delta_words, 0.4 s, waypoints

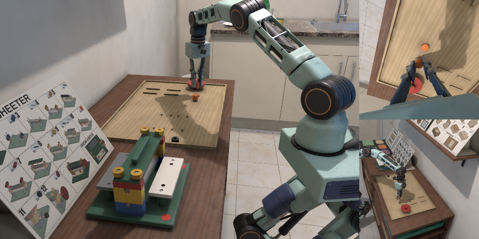R 77 463 1355, 0 100 1, -88 0 -48, 22. Base. Camera 548, 0 44 90, 100 1 0

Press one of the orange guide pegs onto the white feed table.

R left 22 up 37 near 138 ccw 4 close 12 B500500500
